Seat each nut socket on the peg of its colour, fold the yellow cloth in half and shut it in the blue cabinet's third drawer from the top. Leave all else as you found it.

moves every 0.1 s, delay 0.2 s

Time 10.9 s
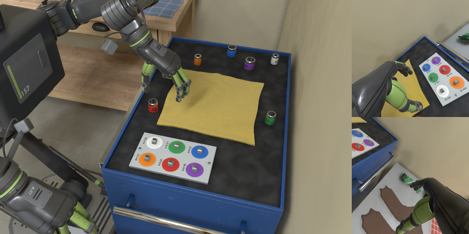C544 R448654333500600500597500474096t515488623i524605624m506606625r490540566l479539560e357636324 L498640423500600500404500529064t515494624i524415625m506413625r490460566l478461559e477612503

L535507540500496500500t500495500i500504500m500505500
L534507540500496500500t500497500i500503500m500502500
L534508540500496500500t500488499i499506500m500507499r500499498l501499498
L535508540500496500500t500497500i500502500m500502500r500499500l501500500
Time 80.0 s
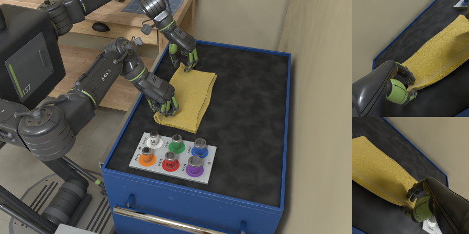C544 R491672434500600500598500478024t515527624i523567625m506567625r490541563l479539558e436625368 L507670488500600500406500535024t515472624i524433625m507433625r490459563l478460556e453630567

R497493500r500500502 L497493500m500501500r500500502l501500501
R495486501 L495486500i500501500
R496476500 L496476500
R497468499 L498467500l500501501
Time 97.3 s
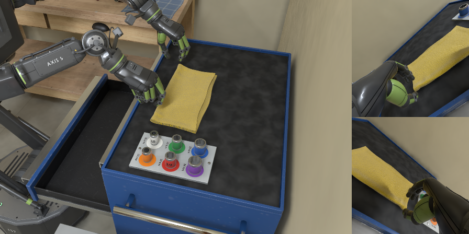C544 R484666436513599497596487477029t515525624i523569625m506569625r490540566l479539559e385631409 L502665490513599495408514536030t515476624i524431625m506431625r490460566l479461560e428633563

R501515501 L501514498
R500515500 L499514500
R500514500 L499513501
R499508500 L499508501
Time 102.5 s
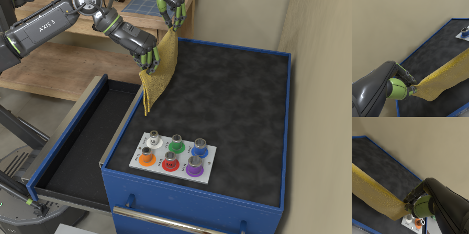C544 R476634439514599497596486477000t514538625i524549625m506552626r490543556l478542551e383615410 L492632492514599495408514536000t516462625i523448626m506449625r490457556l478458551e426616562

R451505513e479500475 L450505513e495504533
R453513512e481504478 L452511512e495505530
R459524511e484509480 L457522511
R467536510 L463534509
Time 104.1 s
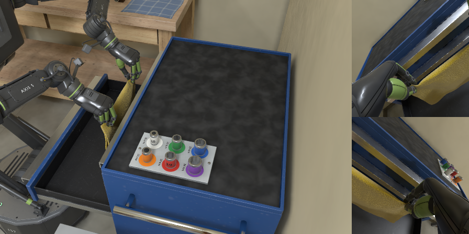C544 R445701447513599497597486478000t514538625i524549625m506552626r490543556l478542551e369645392 L460698501513599495408514536000t516462625i523448626m506449625r490457556l478458551e421647589

R485536504500500500500 L485536504
R479533506500500501500 L479533506500500501500
R475530507500500503500 L474530508501500503500
R473527508501500505500e497512502 L472528509502500505500e495511503
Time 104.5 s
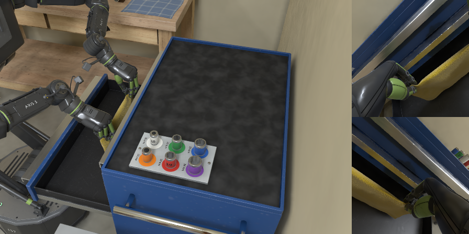C544 R438719449512599497597487478000t514538625i524549625m506552626r490543556l478542551e367655392 L453717503512599495408513536000t516462625i523448626m506449625r490457556l478458551e419657590

R472526509501500507500e498510502 L472526509503499506500e496509502
R471527509502500507500e497512502 L471526509503500507500e495510501
R472527508502500507500 L471527508503500507500e495512501
R472527508502500507500 L471527508503500507500e495512501
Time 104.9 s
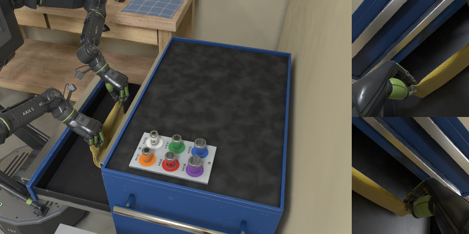C544 R427729453504600499597496478000t514538625i524549625m506552626r490543556l478542551e366660393 L443727506504600499407504536000t516462625i523448626m506449625r490457556l478458551e417661591

R472526509501500507500 L472526508503500507500e495511501
R474525508501500507500 L473524508502500506500e495510501
R478520507501500505500 L477520507501500504500
R482515505i494483492 L482515506501500502500t504461480
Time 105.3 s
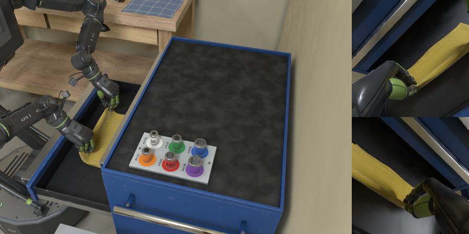C544 R416741456494600501597506478000t514538625i524549625m506551626r490543556l478542551e364666394 L430739510494600502407494536000t516462626i523448626m506450625r490457556l478458551e414666592

R490507503t504526488i496490495m500489493r500499502l500499501 L490507503t502472487i497512495m499510494r500501502l500501501
Rt502507497i499504500m501503498r500498506l501499503 L496502501t500492495i500498498m500496498r500504504l501502505
Rt501492499i500514500m499513499r500497506l501497506 Lt499507499i500491499m499486500r500502508
R499499500t500489500i500515500m499513500r500499507l501498507 Lt499510500i501487500m499485501r500501507
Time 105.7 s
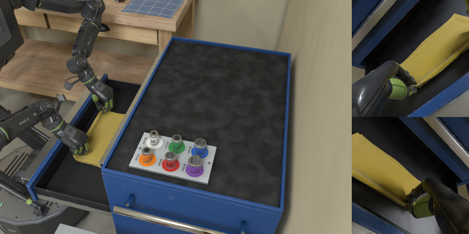C544 R411745458492600502597508478000t515538624i524552626m508553625r490541558l478541552e363669395 L426743511492600503407492536000t516462625i523447626m507448625r490459558l478459553e413669592

R499499500t500487501i499513499m499511501 Lt499512500i500488500m499487501l500500502
Rt500495501i500505500m500504501r500501503l500500502 Lt500506500i500494500m500496500r500500502
Ri500499500m499500500l500500501 Lt500501500i500499500m500501500l500500502
Ri500498500m500499500r500500501 Li500501500r500500501
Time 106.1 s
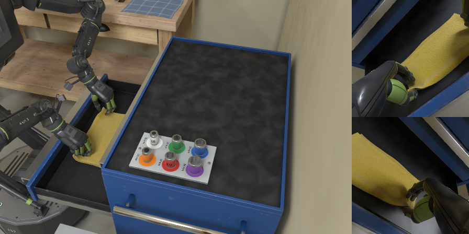C544 R411745458492600502597508478025t515527624i523567625m506567625r490540565l479539559e363669395 L426743511492600503407492536025t515473624i523433625m506432625r490460565l478460557e413669592

Rt500501500m500499500
Li500501500l500500501
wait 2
R500489500 L497492500498500497500l501501501
R502478499 L496485501497501493500
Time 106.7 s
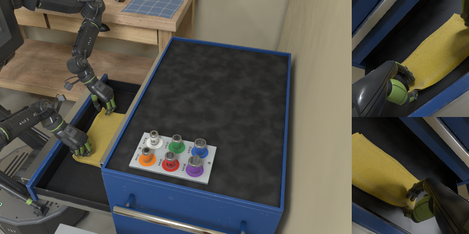C544 R411745458492600502597509478023t515528625i523565625m506566625r490540566l479539560e363669395 L426743511493600503407492536022t515472625i523435625m506435625r490460566l478460559e413669592

R509467497 L497482501496502488500
R516462496e508477495 L498481501494503485500
R523460494500500499500e509475496 L499481501493504484500
R527462492500500498500e507478497 L500481501493504484500
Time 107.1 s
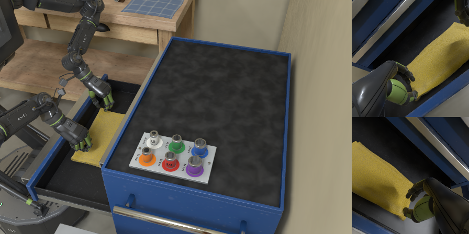C544 R415733457492600502597508478022t515528625i523565625m506566625r490540566l479539560e364662393 L425736511508600496408509538022t515472625i523435625m506435625r490460566l479461560e410669596

R529467491499500496500e506481498 L499483501492505484500
R529471491499500495500e506485500 L498483502492505484500
R524478492499500496500e505487500 L495485504492505484500
R517484494499500497500 L491488507492506484500
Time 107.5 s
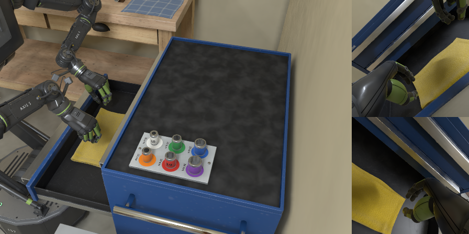C544 R427719453497600501597503478022t515528625i523565625m506566625r490540566l479539560e367654392 L426728511530594484416534542022t515472625i523435625m506435625r490460566l479461560e406670602

R508491497 L486491510491507485500
R502496500500500499500 L481494514491507485500e481500519
L478496516491507485500
L476498517491508486500
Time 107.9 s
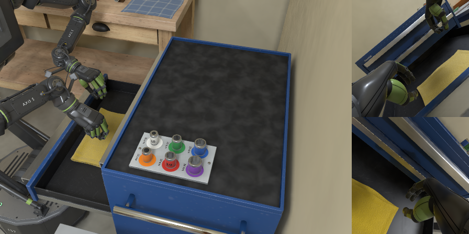C544 R432715451500600500597500478022t515528625i523565625m506566625r490540566l479539560e368652392 L421723516550580467432560543022t515472625i523435625m506435625r490460566l479461560e398670610

L472500518491508486500
L468501519490507486500
L460504518490505486500e485512503
L454509517491503488500e487520496
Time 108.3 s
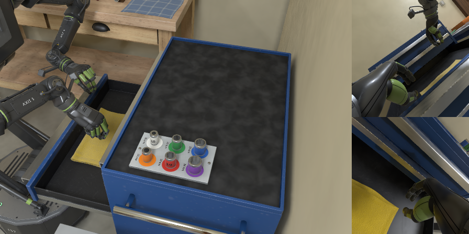C544 R432715451500600500597500478022t515528625i523565625m506566625r490540566l479539560e368652392 L411723522560565453448576540022t515472625i523435625m506435625r490460566l479461560e390671617

L459519512493501491500
L471530508495500494500
L485532504
L494526502
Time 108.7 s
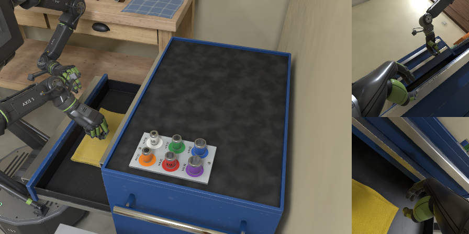C544 R432715451500600500597500478022t515528625i523565625m506566625r490540566l479539560e368652392 L395730528567551445461586532022t515472625i523435625m506435625r490460566l479461560e385681613

L499514500
hold
L500500500
hold
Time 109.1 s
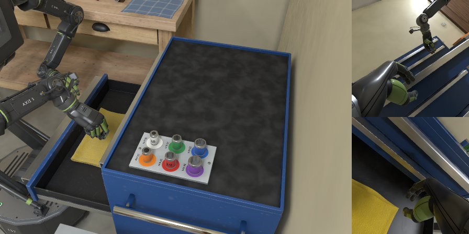C544 R432715451500600500597500478022t515528625i523565625m506566625r490540566l479539560e368652392 L394737528567550445461587531022t515472625i523435625m506435625r490460566l479461560e383685610

L501499499
L508499497
L518500494500499499500
L527500492500498499500
L535499489500498500500e514496493
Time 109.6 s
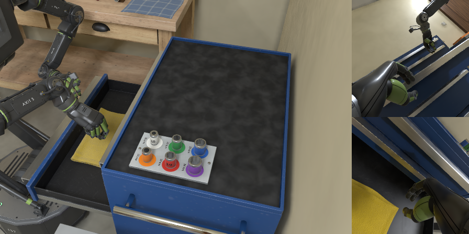C544 R432715451500600500597500478022t515528625i523565625m506566625r490540566l479539560e368652392 L397738527567550446461587531021t515472625i523435625m506437624r490460566l479461560e384685610

R500500499 L543500487500498500500m500495502e517495491
L547500486500498500500m500494503e516496491
L547500486500497500500m500493503e515497490
L547499485500497500500e515498489
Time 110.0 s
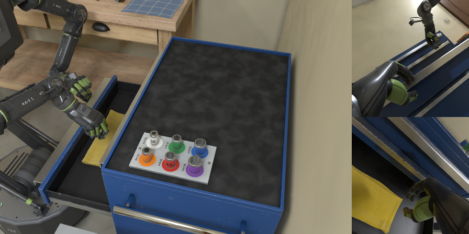C544 R432715451500600500597500478022t515528625i523565625m506566625r490540566l479539560e368652392 L413738522569550447461587530021t515472625i523435625m506438624r490460566l479461560e390683607

L546499485500498500500m501494503e515498488
L546499485500498500500m501493503e515498487
L546498485501498500500e515498486
L546498485501497500500m500493502e514499484
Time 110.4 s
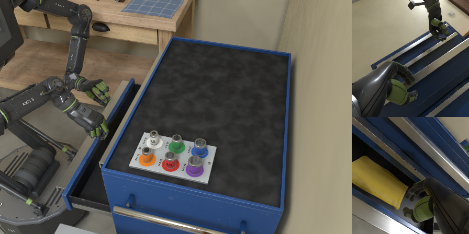C544 R432715451500600500597500478022t515528625i523565625m506566625r490540566l479539560e368652392 L433738516571549450460587528021t515472625i523435625m506436625r490460566l479461560e396683602

L546498486500497500500m500493502e514500483
L544499486500498500500m500492502e514500482
L541499487500498500500e512500482
L536498489500498500500e510500483
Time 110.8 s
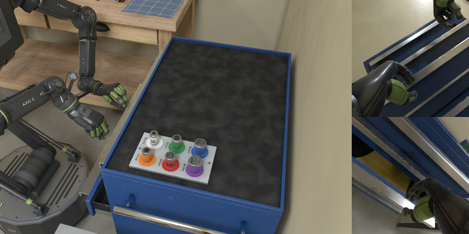C544 R432715451500600500597500478022t515528625i523565625m506566625r490540566l479539560e368652392 L452738510572550452458587527022t515472625i523435625m506435625r490460566l479461560e402683594

L528498491e508500486
L522498493e507500488
L517499495
L516499495500499500500m500497501
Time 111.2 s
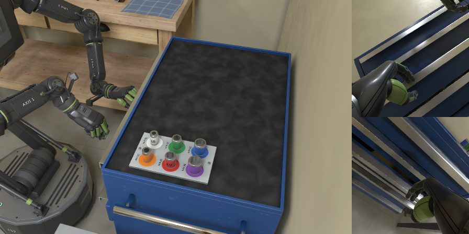C544 R432715451500600500597500478022t515528625i523565625m506566625r490540566l479539560e368652392 L465738506573550453458587527023t515472625i523435625m506432626r490460566l479461560e406683588

L515499495
L513498495m500499500
L507499498m500503499
hold
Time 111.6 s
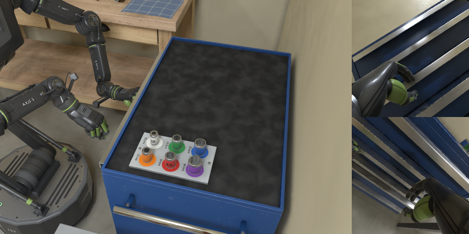C544 R432715451500600500597500478022t515528625i523565625m506566625r490540566l479539560e368652392 L471737504574549454458587526023t515472625i523435625m506434625r490460566l479461560e407683584

Lm500498502
hold
Rt500494500i500506500m500506500 L501502501t500506500i500494500m500489503
Rt500483500i500518500m500518500 L493501503t500518500i500482500m500478502
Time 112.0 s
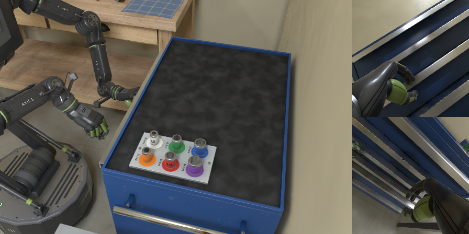C544 R432715451500600500597500478022t515528625i523565625m506566625r490540566l479539560e368652392 L472737504574549454459587526021t515472625i523435625m506437624r490460566l479461560e407683584

Rt500481500i500519500m500518500 L483498506t500519500i500481500m499474502
L470493508m499472499
L460492511m500489499e492495522
L457492512m500502500
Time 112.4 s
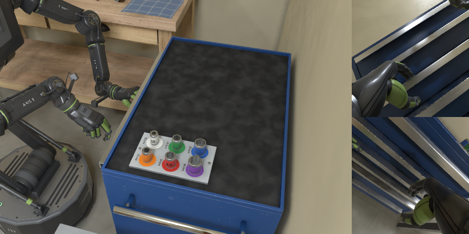C544 R433715451500600500597500478061t515509625i523585625m506585626r490540566l479539560e368652392 L463736506574550454458587526065t515491625i524415625m506407625r490460566l479461560e405683589

Rm500501500 L460492510m500508500
L467494508m500507500
L477495506
L488497503
